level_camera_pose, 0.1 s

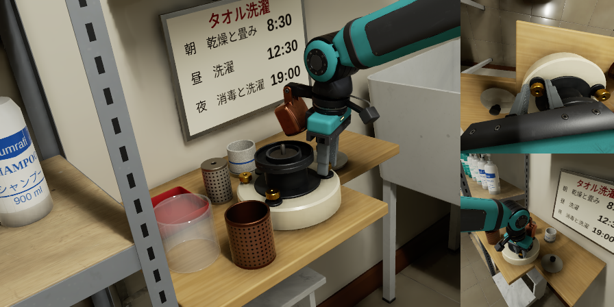R 127 442 886, -11 99 8, -55 0 -84, 31. Camera 518, -6 40 91, 99 16 0
R532610472489599508445500416031

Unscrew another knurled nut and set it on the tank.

R532611472486599501492500400016
